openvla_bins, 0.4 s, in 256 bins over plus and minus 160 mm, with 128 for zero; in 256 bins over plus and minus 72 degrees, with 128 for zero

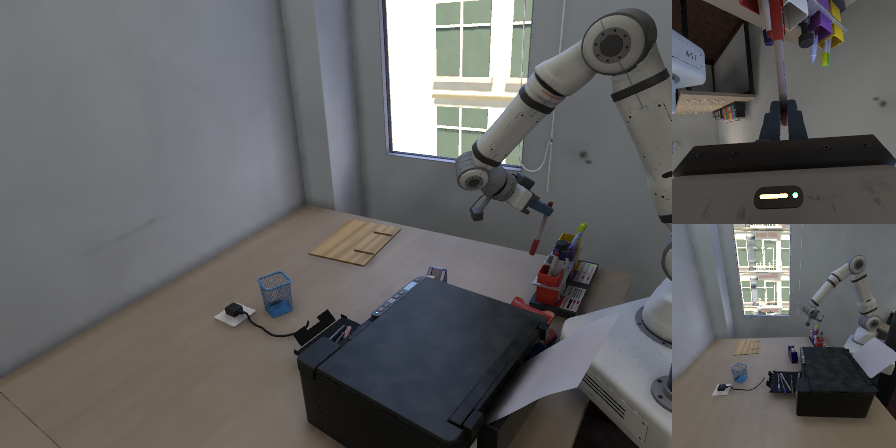R 498 -36 1176, 87 37 33, -15 -44 89, 9. Base. Camera 785, -9 -90 -43

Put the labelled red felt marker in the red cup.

150 152 133 127 128 127 14 128 128 128
